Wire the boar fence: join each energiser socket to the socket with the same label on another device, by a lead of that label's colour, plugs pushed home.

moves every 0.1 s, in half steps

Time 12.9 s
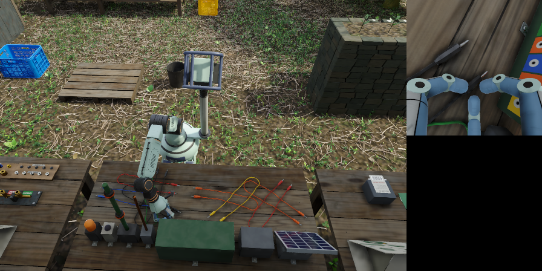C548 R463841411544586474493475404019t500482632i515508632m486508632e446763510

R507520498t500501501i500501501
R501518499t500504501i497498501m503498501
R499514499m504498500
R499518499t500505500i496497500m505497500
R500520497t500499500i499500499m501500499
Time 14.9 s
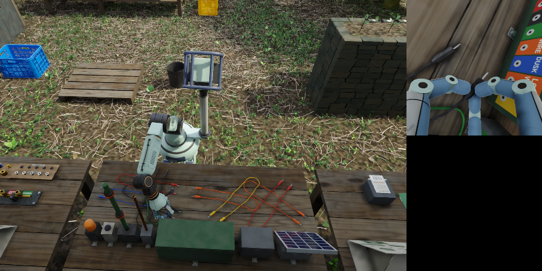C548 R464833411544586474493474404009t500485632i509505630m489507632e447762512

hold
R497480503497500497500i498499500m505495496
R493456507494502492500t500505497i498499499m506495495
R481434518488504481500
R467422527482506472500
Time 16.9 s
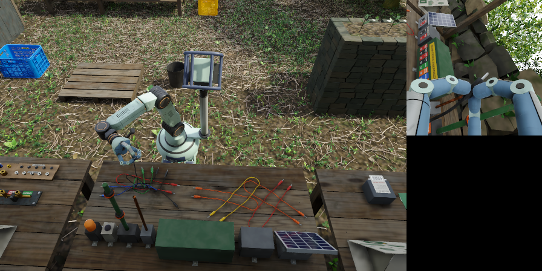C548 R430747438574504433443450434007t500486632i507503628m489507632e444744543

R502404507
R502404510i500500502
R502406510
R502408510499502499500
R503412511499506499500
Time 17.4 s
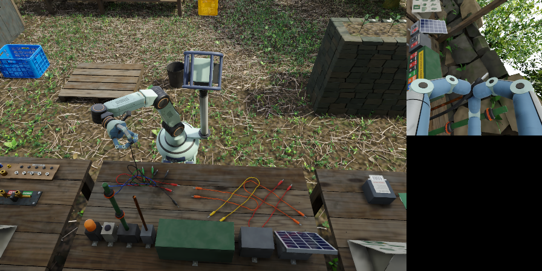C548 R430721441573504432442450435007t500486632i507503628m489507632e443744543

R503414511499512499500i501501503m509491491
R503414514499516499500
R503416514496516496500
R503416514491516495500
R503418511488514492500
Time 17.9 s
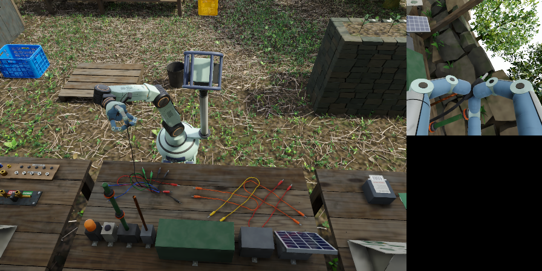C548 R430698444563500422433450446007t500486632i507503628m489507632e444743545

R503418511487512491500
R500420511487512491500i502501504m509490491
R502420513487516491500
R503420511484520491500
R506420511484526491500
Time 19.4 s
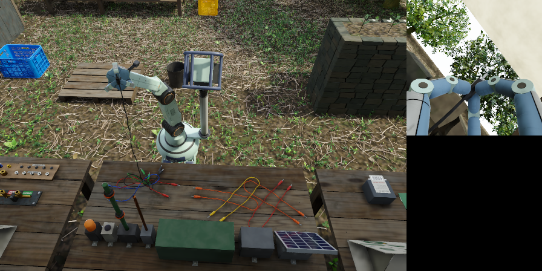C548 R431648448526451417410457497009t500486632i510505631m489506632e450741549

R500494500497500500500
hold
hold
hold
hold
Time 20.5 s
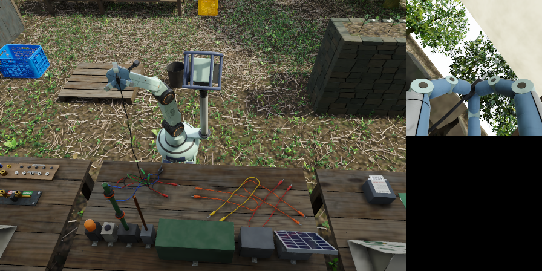C548 R430647448526450417410457498009t500486632i510505631m489506632e450742548

R501496501
R500486503e499488501
R500470503e496472504
R500454506i499499501m509491491e490462502
R499444504e479462494
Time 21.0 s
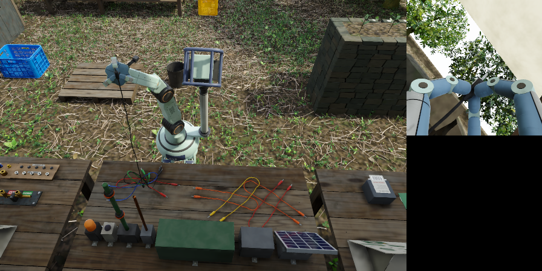C548 R431641449526450417410457498008t500486632i508504629m489506632e448737549

R499444501e479462494
R499454499e492456503
R500456500e496454507
R500458500499500499500e498454509
R498462496t500507495i501500502m507492493e499456507
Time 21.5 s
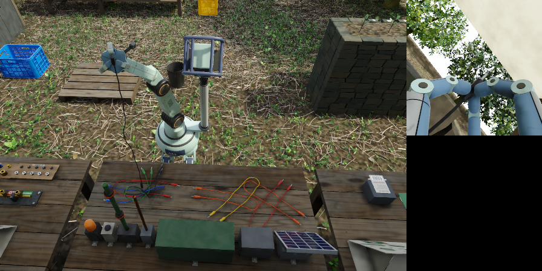C548 R431629450526450418410457498008t500486632i508504629m489506632e445725549

R500466497500500500500t500505496i502501502m506493494e500456508
R500474497i503501503e509454517
R500488497t500506496e511466515
R500498497i501501502e505488507
hold
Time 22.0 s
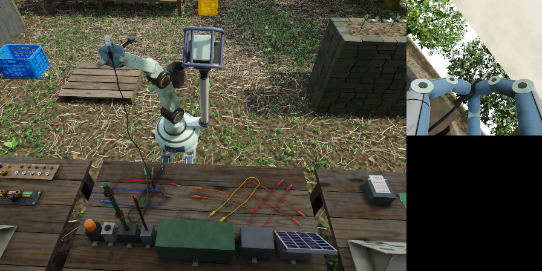C548 R431622448526450418410457498010t500486632i510505631m489506632e447716552

Ri499500500
hold
hold
hold
hold
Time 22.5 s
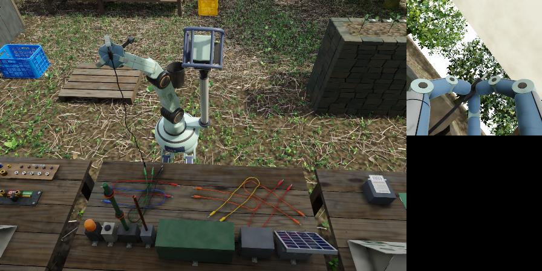C548 R430622448526450418410457498010t500486632i510505631m489506632e446716552

hold
hold
Ri499499499
hold
hold
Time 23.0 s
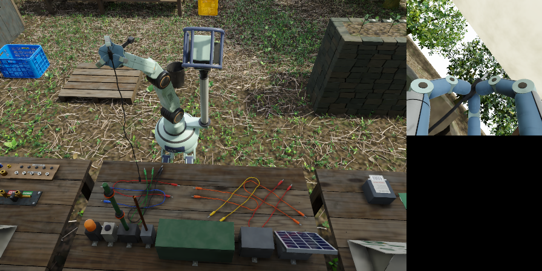C548 R430622448526450418410457498010t500486632i510505631m489506632e446716552

hold
hold
hold
Ri498499499m506494495
hold
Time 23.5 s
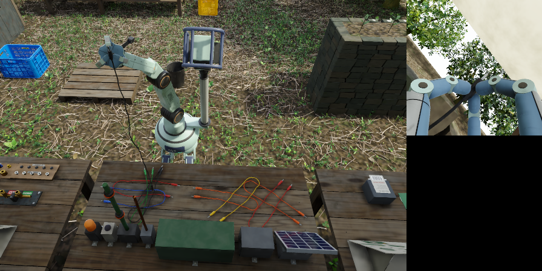C548 R430622448526450418410457498010t500486632i510505631m489506632e446716552

hold
hold
hold
hold
hold
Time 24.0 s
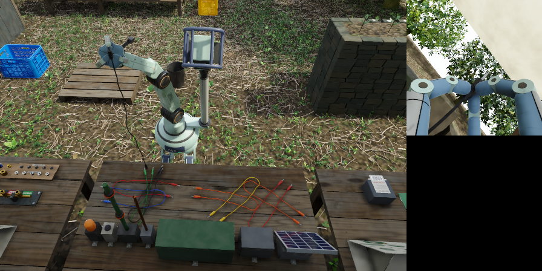C548 R430622448526450418410457498009t500486632i510505630m489506632e446716552

hold
hold
hold
hold
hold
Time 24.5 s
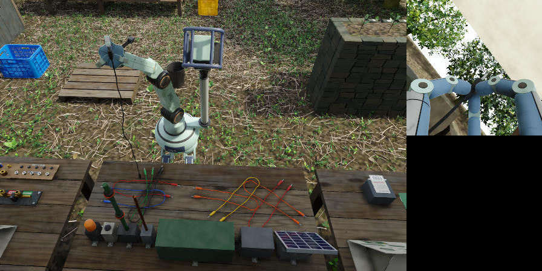C548 R430622448526450418410457498009t500486632i510505630m489506632e446716552

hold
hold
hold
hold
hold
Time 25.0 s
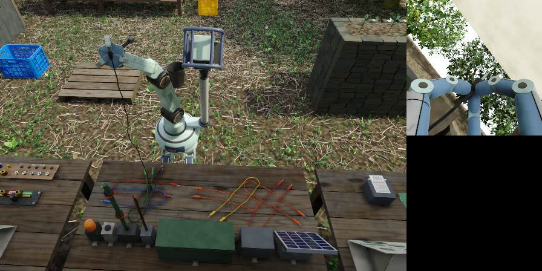C548 R430622448526450418410457498009t500486632i510505630m489506632e446716552

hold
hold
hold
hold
Rt500505497i498498499m505494496
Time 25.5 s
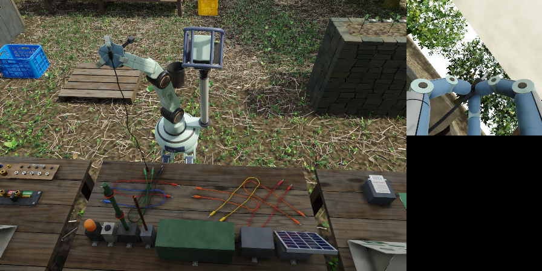C548 R430622448526450418410457498009t500486632i510505630m489506632e446716552

hold
hold
hold
hold
hold
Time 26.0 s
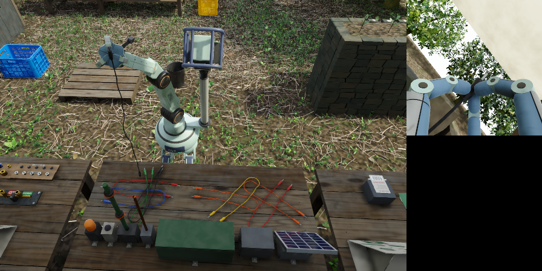C548 R430622448526450418410457498009t500485632i509504630m489506633e446716552

hold
hold
hold
hold
hold
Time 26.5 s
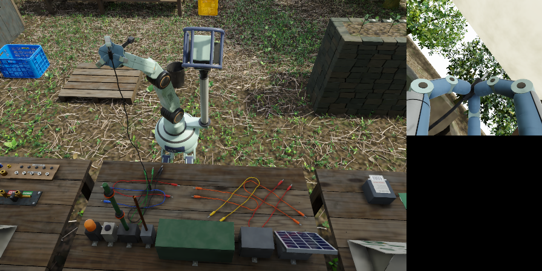C548 R430622448526450418410457498009t500485632i509504630m489506633e446716552

hold
hold
hold
Ri499500500
hold
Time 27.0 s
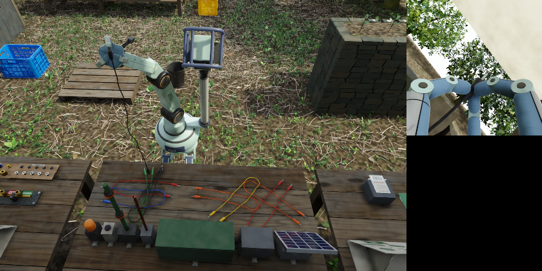C548 R430622448526450418410457498009t500485632i509504630m489506633e446716552

hold
hold
hold
hold
hold
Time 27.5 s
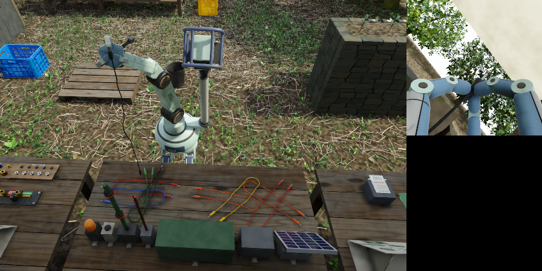C548 R430622448526450418410457498009t500486632i509504630m489506633e446716552

hold
hold
hold
hold
hold
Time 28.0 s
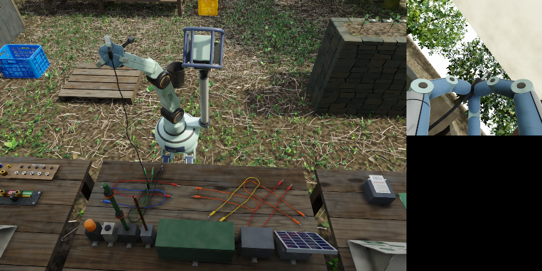C548 R430622448526450418410457498009t500486632i509504630m489506633e446716552

hold
hold
hold
Rt500506496i500501500m506493495
hold
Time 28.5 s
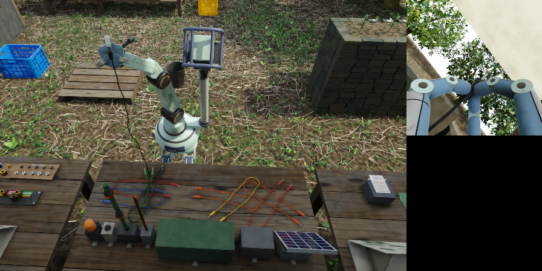C548 R430622448526450418410457498009t500486632i509504630m489506633e446716552

hold
hold
hold
hold
hold
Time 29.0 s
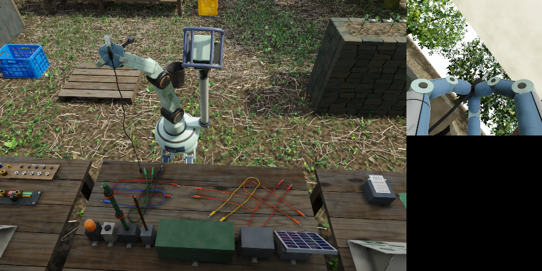C548 R430622448526450418410457498009t500486632i509505630m489506633e446716552

hold
hold
hold
hold
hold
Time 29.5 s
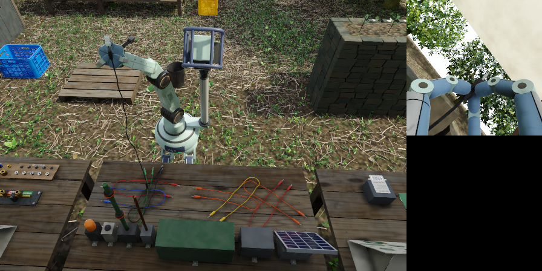C548 R430622448526450418410457498009t500486632i509505630m489506633e446716552

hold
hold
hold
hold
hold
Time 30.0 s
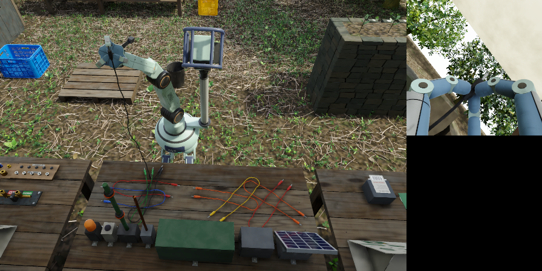C548 R430622448526450418410457498009t500486632i509505630m489506633e446716552

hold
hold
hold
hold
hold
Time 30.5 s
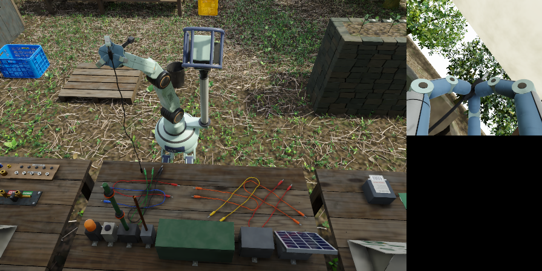C548 R430622448526450418410457498009t500486632i509505630m489506633e446716552

Ri501500501
hold
hold
hold
hold
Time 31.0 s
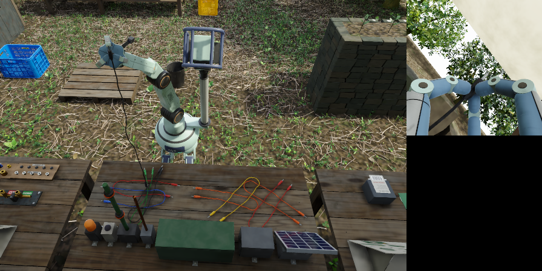C548 R430622448526450418410457498009t500486632i510505630m489506633e446716552

hold
hold
hold
hold
hold
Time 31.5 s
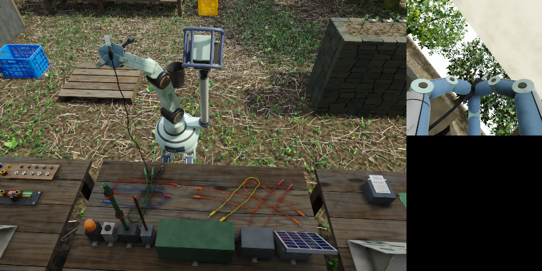C548 R430622448526450418410457498009t500486632i510505630m489506633e446716552

hold
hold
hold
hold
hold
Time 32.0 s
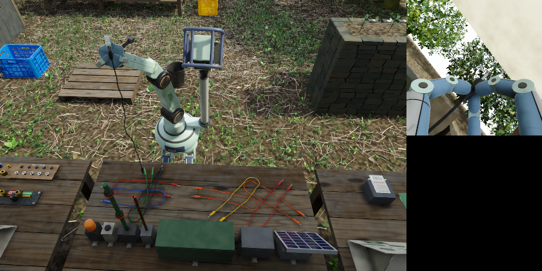C548 R430622448526450418410457498009t500486632i510505630m489506633e446716552

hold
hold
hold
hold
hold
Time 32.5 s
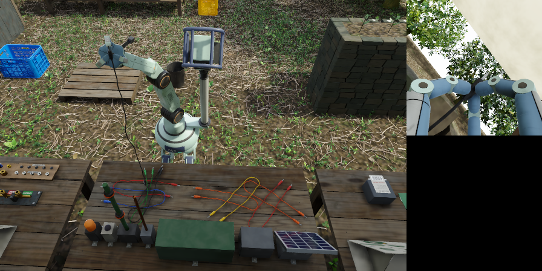C548 R430622448526450418410457498009t500486632i510505630m489506633e446716552

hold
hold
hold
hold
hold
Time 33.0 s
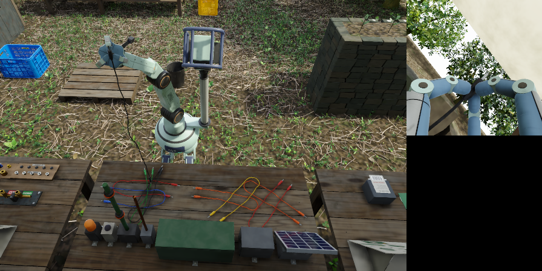C548 R430622448526450418410457498009t500486632i510505630m489506633e446716552

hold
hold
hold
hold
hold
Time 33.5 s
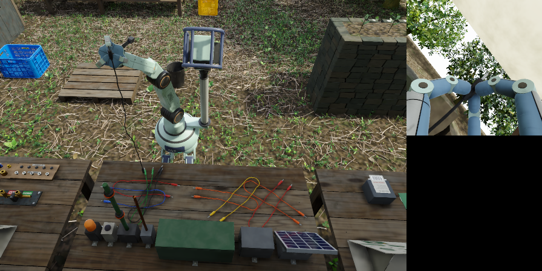C548 R430622448526450418410457498009t500486632i510505630m489506633e446716552

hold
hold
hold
Ri499499501m505494496
hold
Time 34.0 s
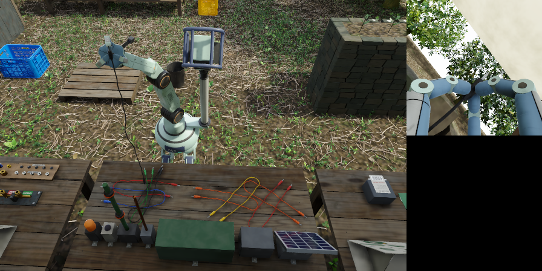C548 R430622448526450418410457498009t500486632i510505630m489506633e446716552

hold
hold
hold
hold
B500502500
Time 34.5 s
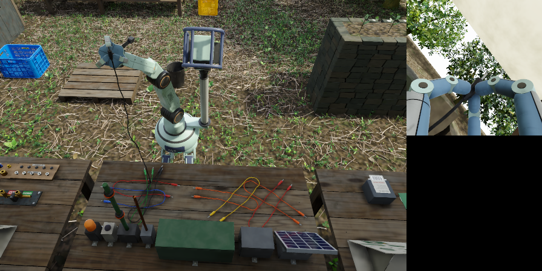C548 R430622448526450418410457498009t500486632i509505631m489506633e446716552

B499504500
B498508500
B497512500
B497515500
B496518500
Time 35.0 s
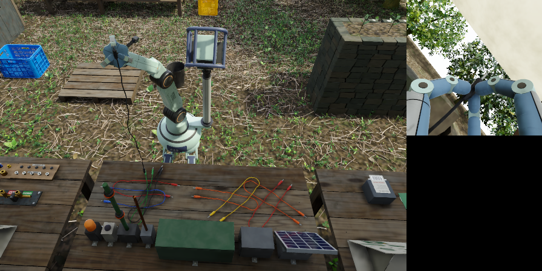C548 R435622449526450418410457498009t500486632i509505631m489506633e451716552

B496521500
Ri499499499 B495524500
B494527500
B494529500
B493531500
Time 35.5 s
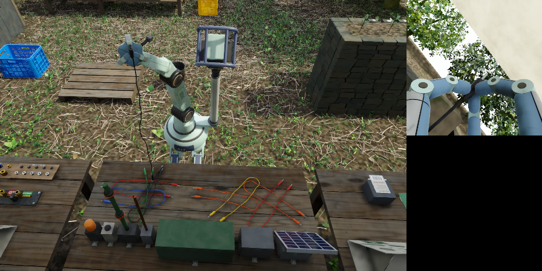C548 R449622451526450418410457498009t500486632i509505631m489506633e465716555

B493534500
B493535500
B492536500
B492537500
B492538500
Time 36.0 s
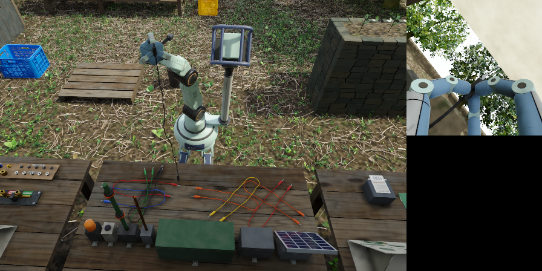C548 R468622454526450418410457498009t500486632i509505630m489506633e484716558

B492539500
B492539500
B492539500
B491539500
B492537500
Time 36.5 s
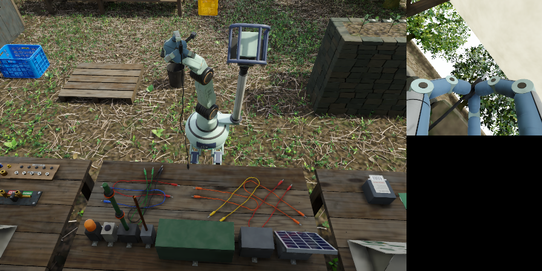C548 R490622458526450418410457498009t500486632i509505630m489506633e506716561

B492536500
B493535500
B493533500
B494530500
B494528500
